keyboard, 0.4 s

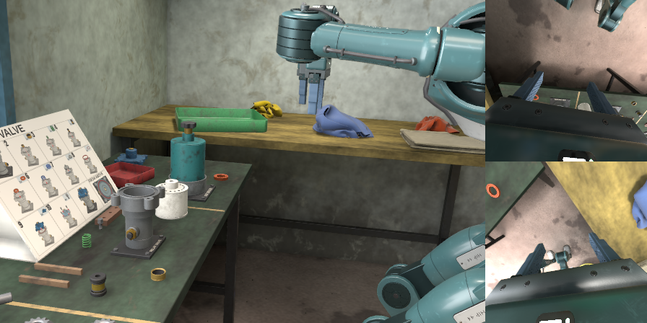R 220 181 1456, 0 100 0, 57 0 82, 85. L 188 160 1142, 0 100 1, -29 1 -96, 85. Base. Camera 1057, 1 26 97, 100 -5 0

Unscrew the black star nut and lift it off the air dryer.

L> a1 e5
